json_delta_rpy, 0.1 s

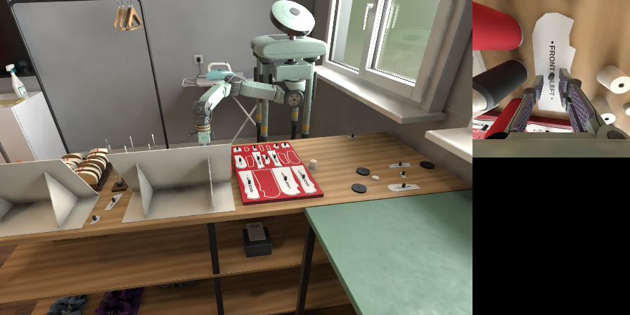R 594 -507 42, 13 1 -99, -99 -4 -13, 28. Base. Camera 1706 -427 666, -87 5 -49, 8 100 -4

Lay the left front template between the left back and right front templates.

{"arm": {"position": {"x": -0.1, "y": 0.4, "z": -4.0}, "grip": 0.15}}
